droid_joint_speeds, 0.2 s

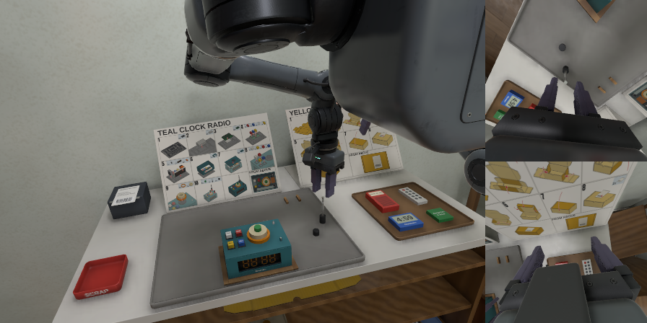R joints 8 -1 4 110 -3 -93 -1, 537 -260 214, 42 0 -91, 0 -100 0, 94. L joints 76 11 -108 98 -72 -16 116, 368 11 126, 0 0 -100, 87 49 0, 34. Torso joints 679. Base. Camera -278 320 557, 90 -12 -42, -18 -98 -10

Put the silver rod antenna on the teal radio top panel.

[0.00, 0.00, 0.00, 0.00, 0.00, 0.00, 0.00, 0.00, -0.23, -0.07, -0.14, -0.29, 0.23, -0.15, -0.23, 0.64, 0.000, 0.000, 0.000, 0.00]
